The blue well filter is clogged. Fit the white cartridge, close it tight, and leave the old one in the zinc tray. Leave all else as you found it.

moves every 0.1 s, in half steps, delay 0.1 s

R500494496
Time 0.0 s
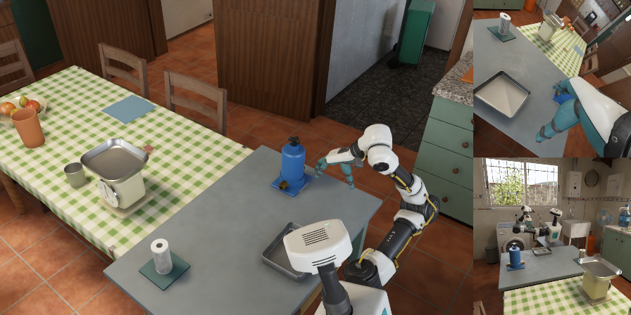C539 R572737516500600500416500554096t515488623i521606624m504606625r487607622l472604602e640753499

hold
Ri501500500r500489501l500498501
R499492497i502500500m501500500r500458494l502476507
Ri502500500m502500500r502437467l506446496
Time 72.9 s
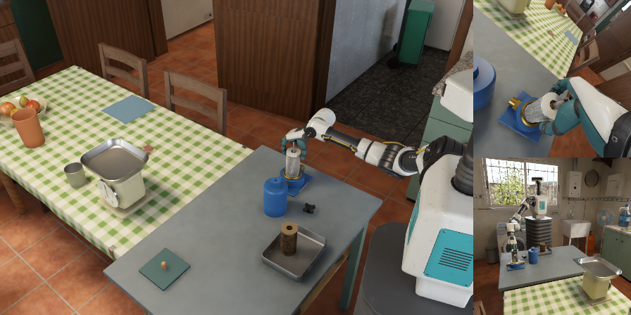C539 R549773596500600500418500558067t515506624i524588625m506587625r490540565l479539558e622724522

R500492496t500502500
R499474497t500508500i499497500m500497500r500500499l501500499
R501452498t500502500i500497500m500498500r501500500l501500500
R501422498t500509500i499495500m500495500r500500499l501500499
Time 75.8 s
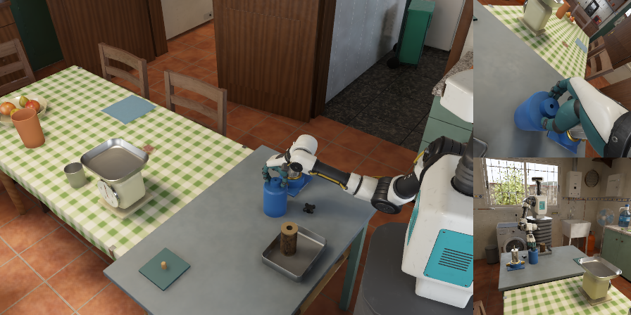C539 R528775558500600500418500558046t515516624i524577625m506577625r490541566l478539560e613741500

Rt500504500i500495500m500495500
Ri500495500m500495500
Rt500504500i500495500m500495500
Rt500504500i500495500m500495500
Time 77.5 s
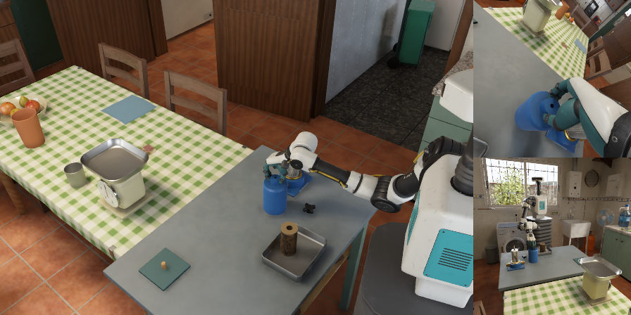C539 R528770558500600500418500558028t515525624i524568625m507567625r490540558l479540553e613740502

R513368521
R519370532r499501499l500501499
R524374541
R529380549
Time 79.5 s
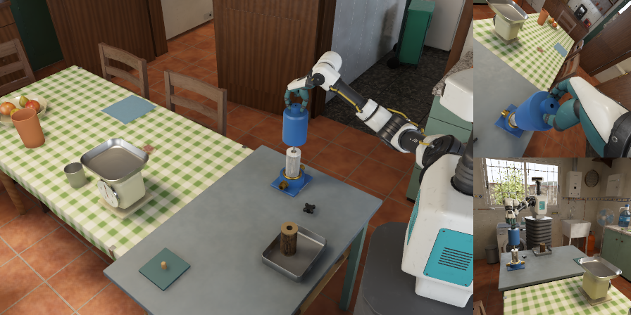C539 R549717596500600500418500558028t515525624i523568625m507567625r490543556l478541551e621704534

hold
hold
hold
hold
hold
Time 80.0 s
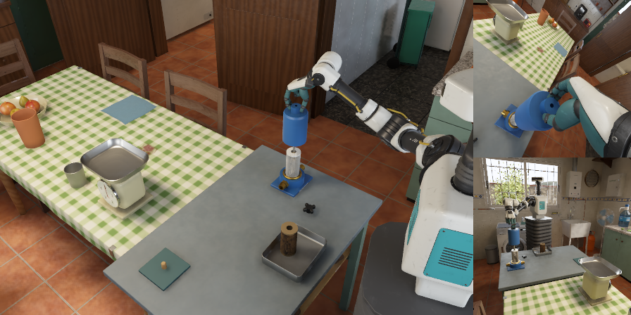C539 R549717596500600500418500558028t516525624i523568625m507567625r490543556l478541551e621704534

R503518497
R503546497
R505572498
R503582497
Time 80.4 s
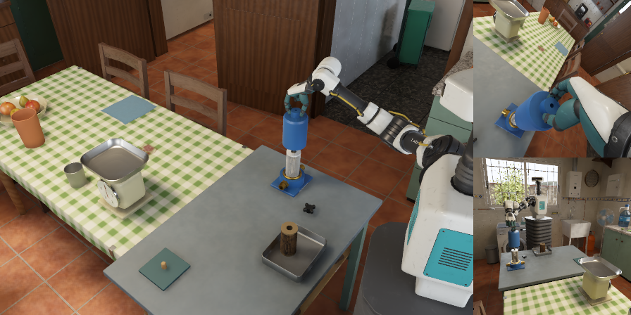C539 R549724596500600500418500558028t516525624i523568625m507567625r490543556l478541551e623706533

R502592496
R502590496
R502582496
R502566496
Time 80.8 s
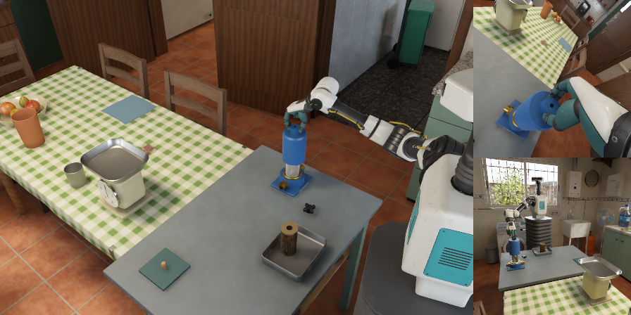C539 R549743596500600500418500558028t516525624i523568625m507567625r490543556l478541551e626712530

R500546496
R502530496
R502518496
R502514496
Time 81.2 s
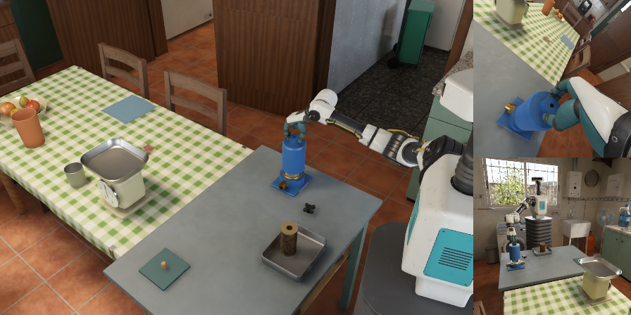C539 R549753596500600500418500558028t516525624i523568625m507567625r490543556l478541551e626717527

R502510494
hold
hold
hold
R501510494
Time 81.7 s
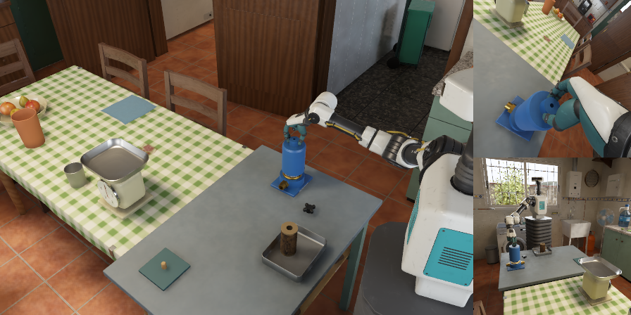C539 R549756597500600500418500558028t516525624i523568625m507567625r490543556l478541551e625718526

R501526494
R502532494
R502524494
R501510494
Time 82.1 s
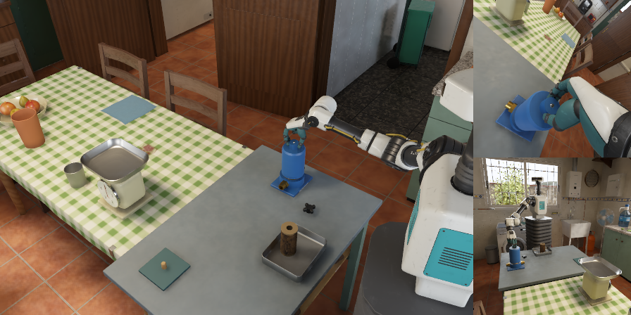C539 R549761597500600500418500558028t516525624i523568625m507567625r490543556l478541551e624720525

hold
hold
R502500494t502522494i499488497m499489496
Rt500501500i500500501m500499500
Rt500498500i500502500m500502500
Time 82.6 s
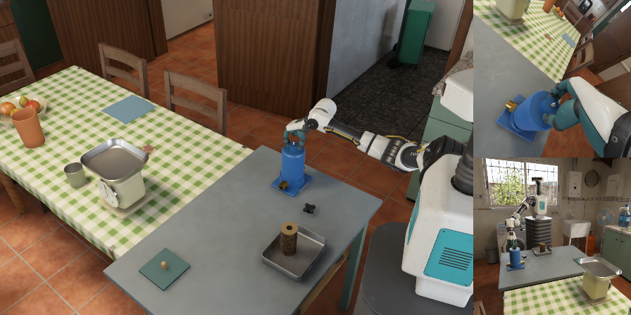C539 R549763597500600500418500558028t516525624i524569625m507567625r490543556l478541551e624721524

Rt500496500i499504500m501504500
Rt500490499i499510499m500510499r500499502l500499502
Rt500490499i500512499m500512499r500496504l501497503
Rt500494500i500508500m500508500r500499505l501498505
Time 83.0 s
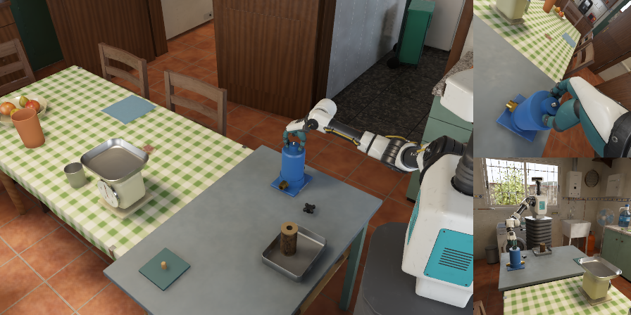C539 R549763596500600500418500558038t515520624i523574626m507573625r490543556l478541551e624721524

Rt500499501m500501501r500499503
Rt500501501i500497500r500501504
Rr500501503l500500502
Rt500501500m499498500r500500503
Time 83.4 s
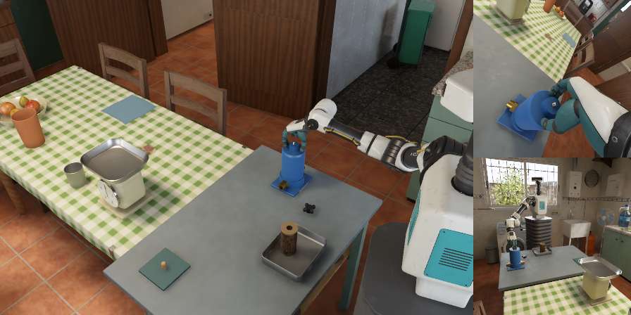C539 R549763596500600500418500558051t515514624i523581626m507580626r490541561l479539556e624721524

Rr500500502l500500502
hold
Rr500499501l500500502
Rr500499501
hold
R501498498r500500501
Rm501499499
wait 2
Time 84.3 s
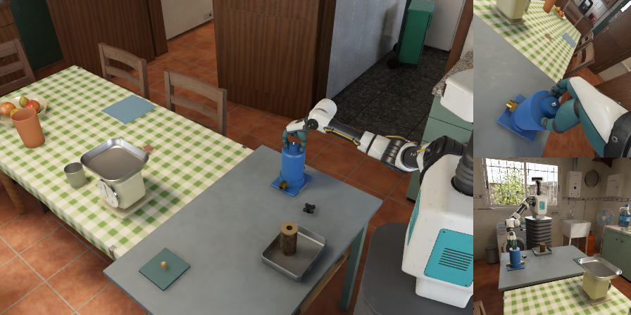C539 R549763596500600500418500558048t515515624i523579625m507577625r490541566l478539560e624721524

R499476497t500492500i500506500m500508500
R500452496t500491500m500508501
R501428492t500493500
R507428479500498500500t500499500
R514452452500494500500
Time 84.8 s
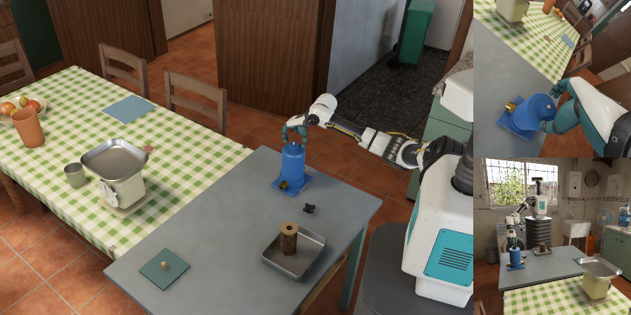C539 R549756596500600500418500558062t515507624i523584625m507585625r490541566l478539560e626718526

R521488424500492500500
R527528405500490500500
R529554397500486500500
R528576399497484501500
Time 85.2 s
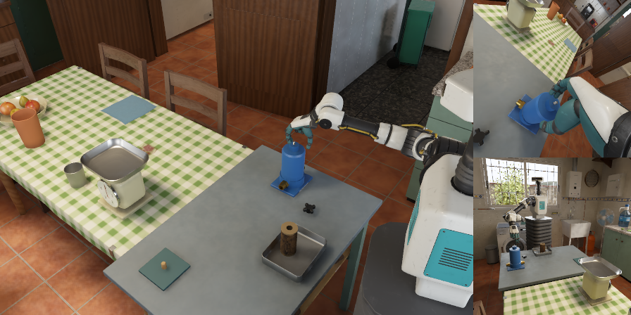C539 R552751586500600501416500555062t515508624i523585625m507585626r490541566l478539560e642711528

R524586408497484501500
R520596417498484499500
R520602424498484499500
R517608435500486500500
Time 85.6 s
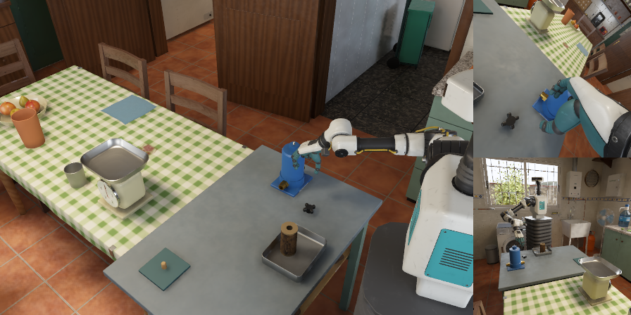C539 R558769564500600500410500544062t515508624i523585625m507585626r490541566l478539560e654713523

R513610449500488500500
R508600466500490500500
R503578482500492500500
R499544491
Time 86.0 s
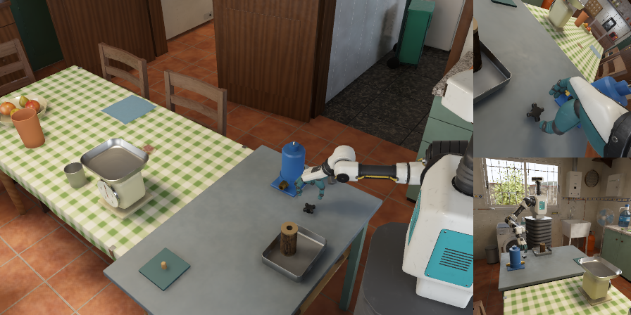C539 R561792554500600500407500536062t515508624i523585625m507585626r490541566l478539560e654730509

hold
R498498499
hold
hold
hold
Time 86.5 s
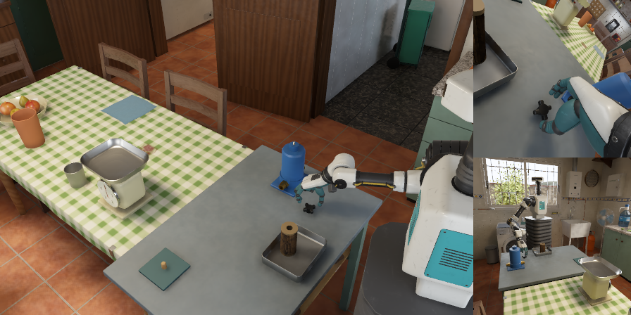C539 R561798553500600500406500534062t515508624i523585625m507585626r490541566l478539560e652733506

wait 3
R498498499
hold
hold
R498496499
hold
hold
R498520499500506500500t500505500i500495500m500495500
R496540500500510500500
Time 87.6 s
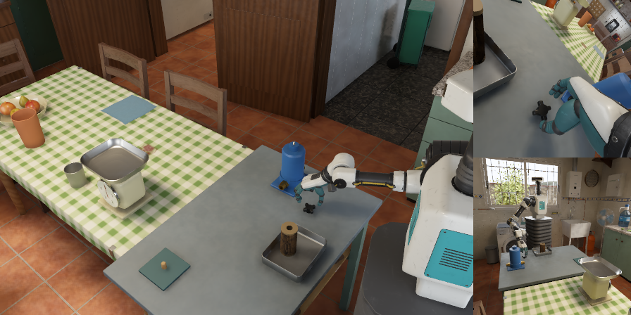C539 R561798554500600500406500534061t515508624i523585625m507585626r490541566l478539560e651734506

R496546498500508500500t500505500i500495500m500495500
R496534498t500504500i500495500m500495500
R499518497t500504500i500495500m500494500
R498504499t500504500i500495500m500494500
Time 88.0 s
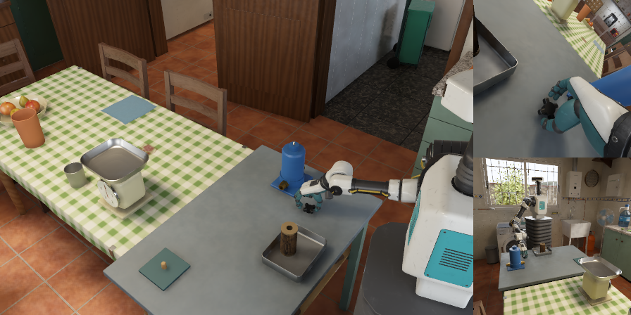C539 R560807554500600500408500539048t515514625i523578625m507578626r490541566l478539560e647739501

Rt500504500i500495500m500494500
Rt500504500i500495500m500494500
Rt500504500i500495500m500494500
Rt500505500i500496500m500494500
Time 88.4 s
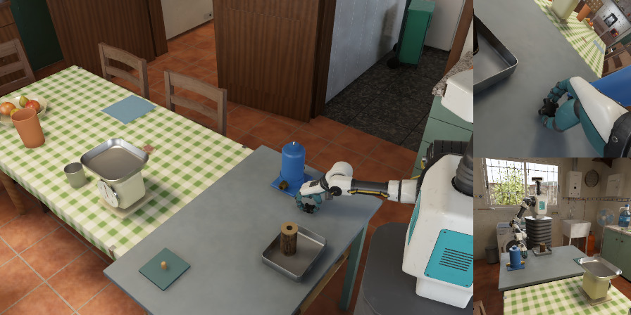C539 R560807554500600500408500539038t515519625i523572625m507571626r490541566l478539560e646739500

Rt500505500i500496500m500494500
Rt500501500i500496500m500494500
Rt500505499i500498500m499497499
Rt501517496i500494498m499493496r500500498l501501498
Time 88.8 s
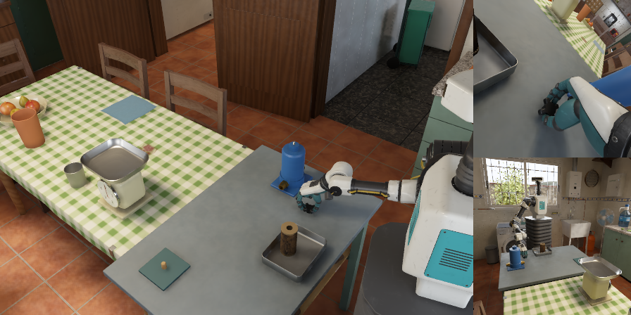C539 R560807554500600500408500539031t515521625i523568625m507566626r490541566l478539560e646739500

Rt502528492i499490497m499490495r500500497
Rt502530490i499487496m499487494l501500497
Ri499486496m499486494r500500497l501500497
Rt502528491r500500497
